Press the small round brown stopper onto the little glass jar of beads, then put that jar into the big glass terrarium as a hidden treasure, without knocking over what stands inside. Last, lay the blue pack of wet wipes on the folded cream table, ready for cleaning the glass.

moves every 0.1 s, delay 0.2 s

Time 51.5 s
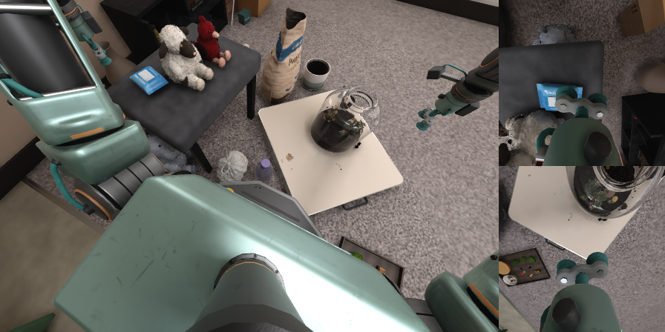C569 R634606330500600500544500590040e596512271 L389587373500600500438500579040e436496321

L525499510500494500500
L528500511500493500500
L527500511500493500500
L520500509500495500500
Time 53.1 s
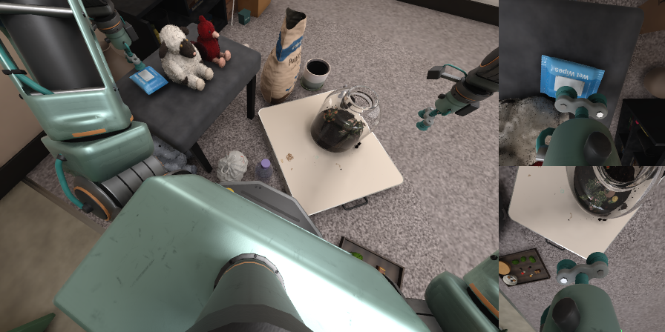C569 R634606330500600500544500590040e596512271 L406598380500600499427500568040e443499326

L500508500
L500506500
hold
hold
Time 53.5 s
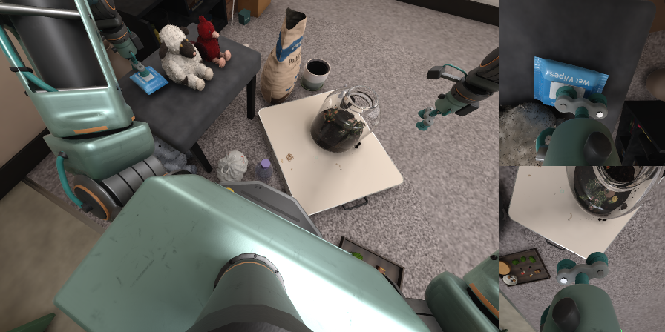C569 R634606330500600500544500590040e596512271 L406604380500600500427500568000e442501329

L500499500
hold
hold
hold
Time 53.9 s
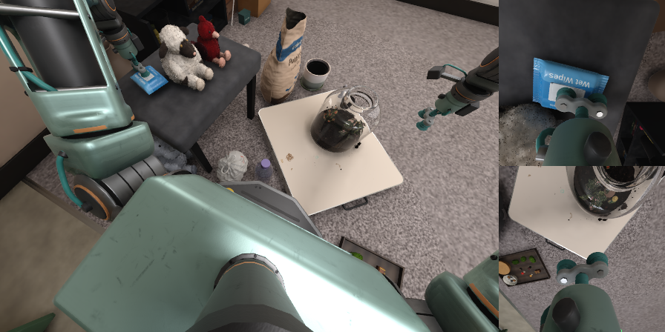C569 R634606330500600500544500590040e596512271 L406604380501600498427502568000e441502330

hold
L500499501
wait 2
L500499500
hold
L500496500
L500490499
L504484492502499501500
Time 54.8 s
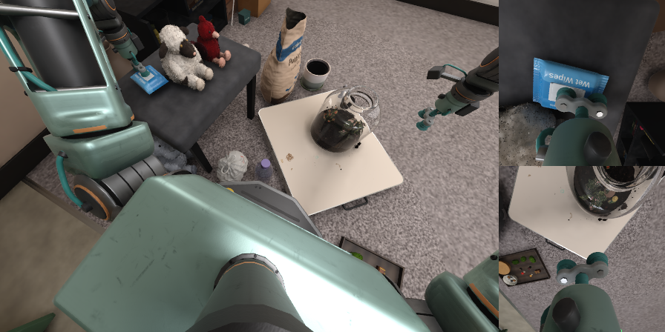C569 R634606330500600500544500590040e596512271 L406604380501600498427502568000e441502330

L512482479502498501500
L519486468502497502500
L524492460501496503500
L529497457501496502500
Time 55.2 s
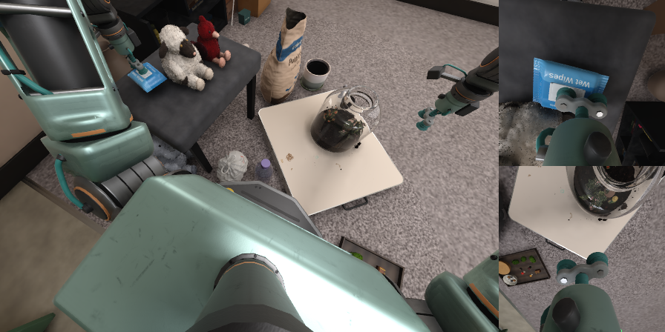C569 R634606330500600500544500590040e596512271 L408599375502600499426502567000e444497324

L533499457
L536500460
L538500463501502502500
L542500467501503502500
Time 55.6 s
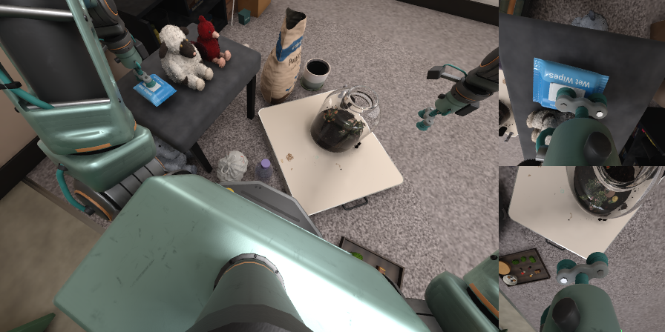C569 R634606330500600500544500590040e596512271 L420597358501600499423501563000e456490312

L544500471501504501500
L547501476501504501500
L550502482501504501500e539504473
L553502490501504501500
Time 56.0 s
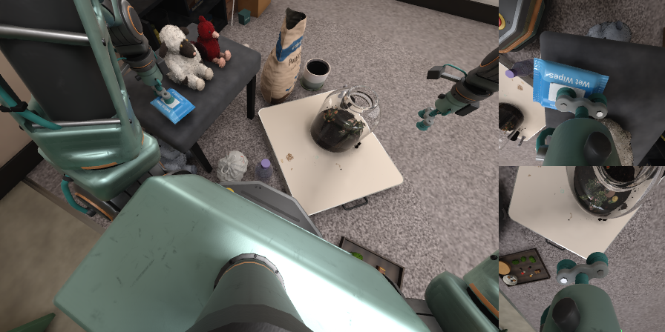C569 R634606330500600500544501590040e596512271 L438597343501600499425501566000e469486300

L553503497501504501500e526505480
L553503502501504501500e508500485
L553505504502503501500e496497491
L554508504502504501500e492497500
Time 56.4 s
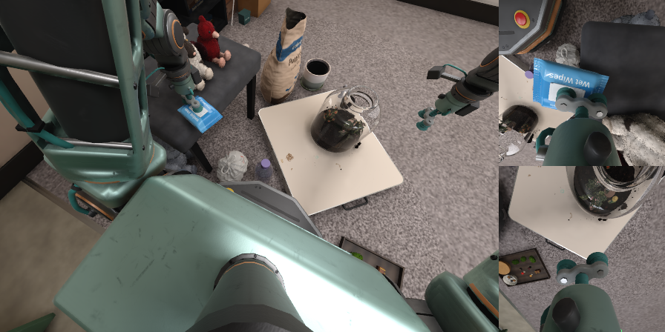C569 R634606330500600500544500590040e596512271 L461598338500600499429501570000e483488290

L553512503502504501500e493500511
L551517502502504501500e495505520
L550522501502504501500e504510523
L546526500502504500500e512515526
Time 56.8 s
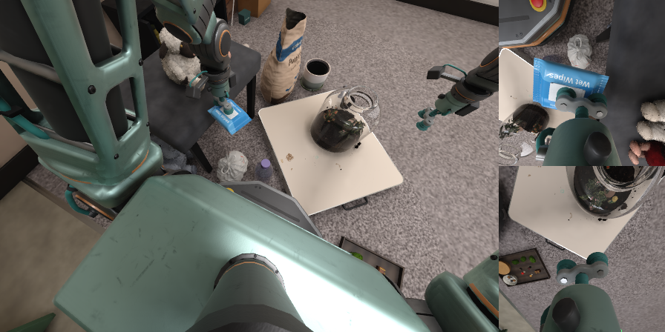C569 R634606330500600500544500590040e596512271 L483602340500600498433501574000e480487291

L544531498502505500500e521519525
L543533497502505501500e523523525
L543534497503504501500e527526523
L541534497503504500500e526528523
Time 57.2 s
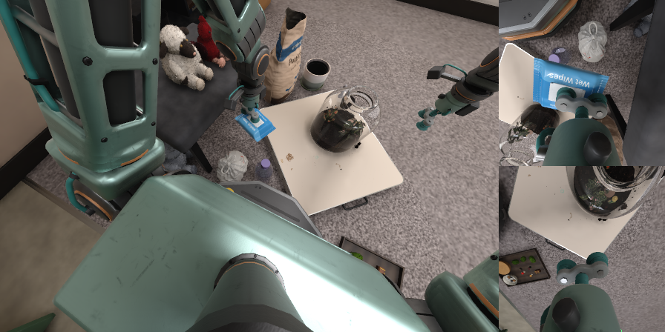C569 R634606330500600500544500590040e596512271 L503613339500600498437502578000e483493304

L540534496502505500500e523531523
L541535496502504501500e523534522
L541535495502504501500e524537520
L540535494502504501500e524538518
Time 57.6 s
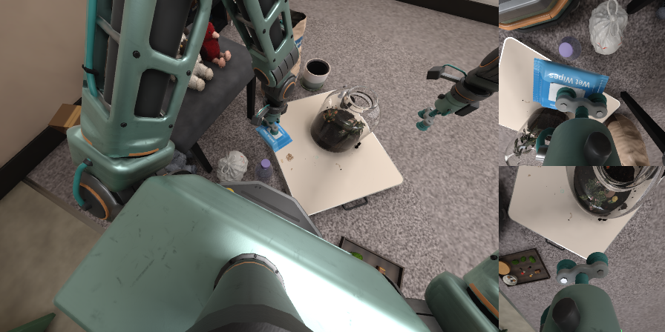C569 R634606330500600500544500590040e596512271 L521628338501600498443502582000e492505316

L538536494503504501500e525540514
L539537493503504500500e524544512
L539536492502504500500e521547512
L538537492502503501500e521550509
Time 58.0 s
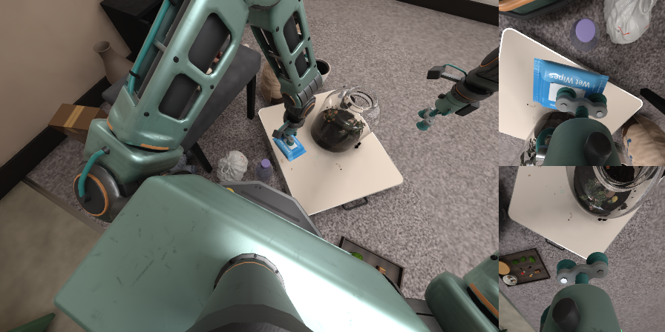C569 R634606330500600500544500590040e596512271 L538644336500600498447502585000e501522325

L537537492503503501500e522550502
L535538492503503500500e521552498
L533539492503503500500e518554496
L525539494e515551494
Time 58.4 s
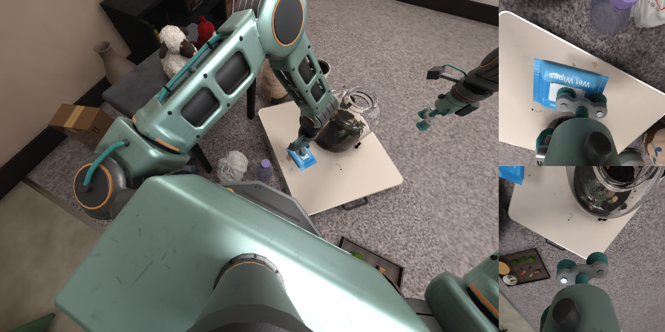C569 R634606330500600500544500590040e596512271 L555660332500600498451502587000e510544330

L513540497503502501500e511548493
L505534500e505538494
L501524501e503523494
L500515501e504513494
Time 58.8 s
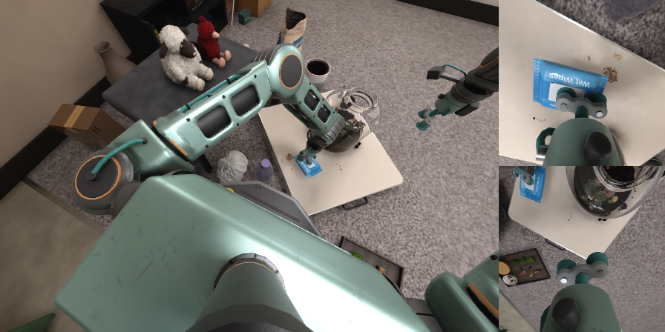C569 R634606330500600500544500590040e596513271 L565678329500600498454502589000e515567329

L500510500e503507494
L500506500e503505495
Le502502496
L499499501503500501500
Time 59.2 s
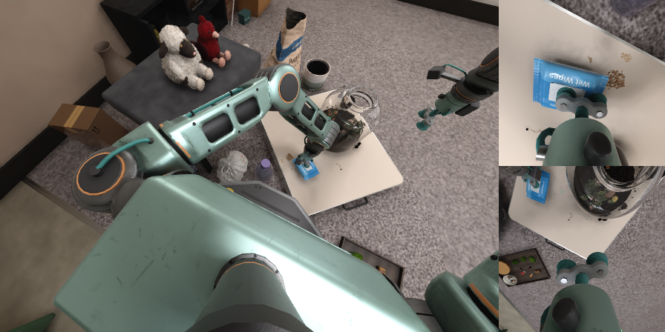C569 R634605330500600500544500590040e596512271 L565685329500600498455502589000e516575328

hold
L500500500
L500500500501500501530
hold
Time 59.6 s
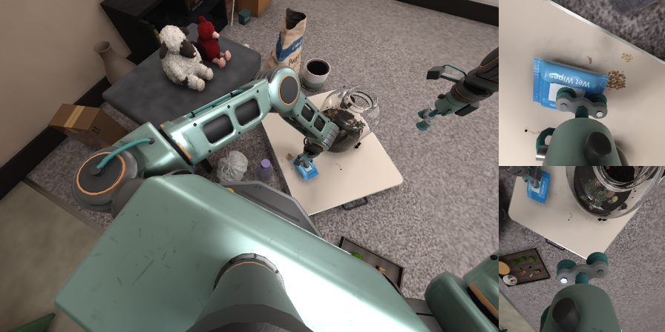C569 R634606330500600500544500590040e596513271 L565686329500600499455501589000e516575328

hold
hold
hold
hold
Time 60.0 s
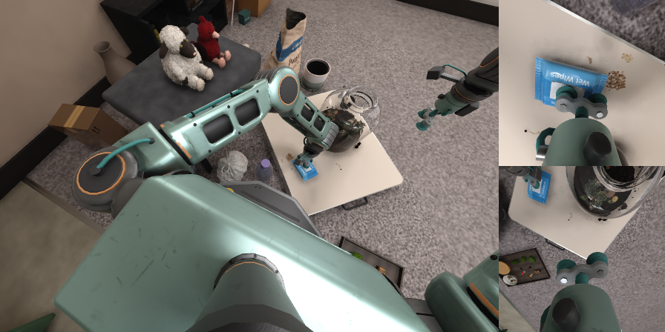C569 R634606330500600500544500590040e596513271 L565686329500600499455501589040e516575328

hold
hold
L500494500
L500486499
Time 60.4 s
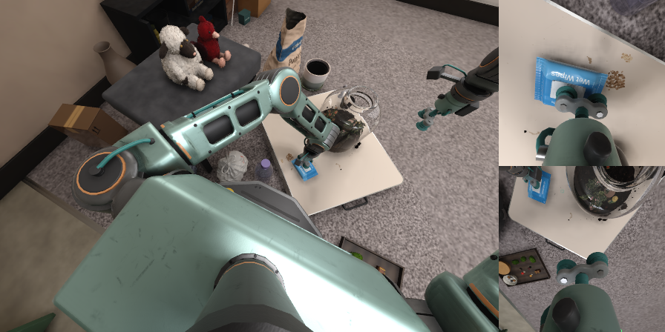C569 R634606330500600500544500590040e596513271 L565686329500600500455500589040e516575327

L498474497
L496464494
L495459490
L494462488
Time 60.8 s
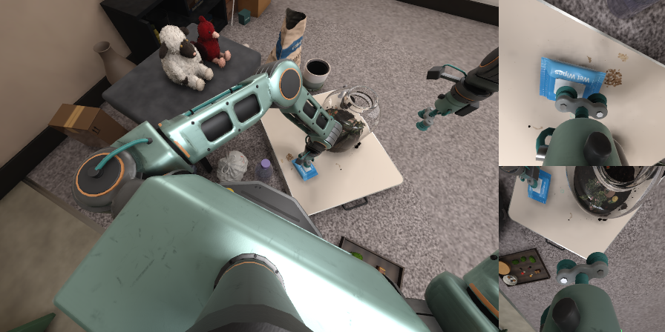C569 R634606330500600500544501590040e596513271 L565680329500600500455500589040e515570329

L495472491
L496482494
L498492497
L500497499
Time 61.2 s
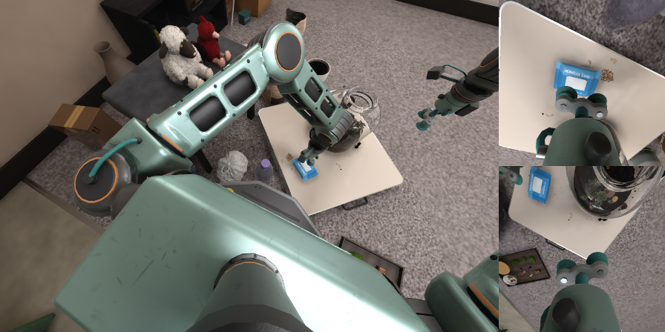C569 R634606330500600500544500590040e596513271 L563665325500600500455500589040e512556331

hold
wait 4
L500501500
hold
hold
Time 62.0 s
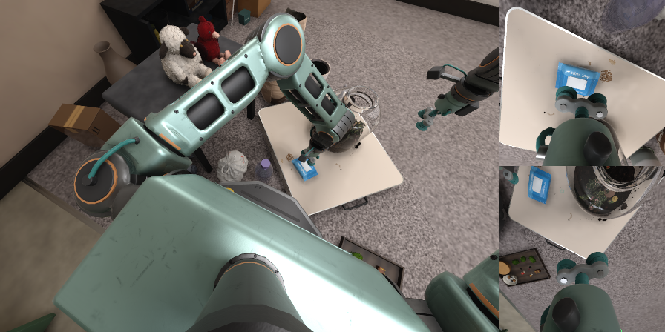C569 R634606330500600500544500590040e596513271 L562663324500600500455500589040e512554331

hold
hold
hold
hold
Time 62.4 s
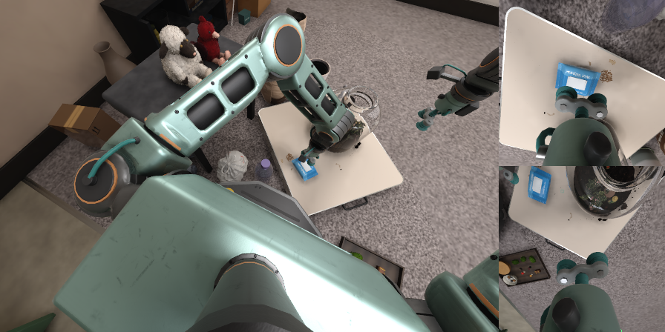C569 R634606330500600500544500590040e596513271 L562663324500600500455500589040e512554331

hold
hold
hold
hold
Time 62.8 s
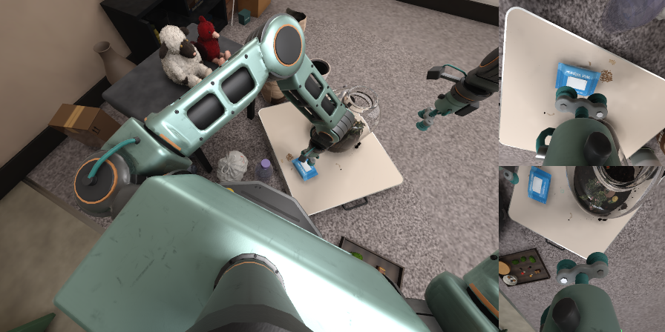C569 R634606330500600500544500590040e596513271 L562663324500600500455500589040e512554331

done
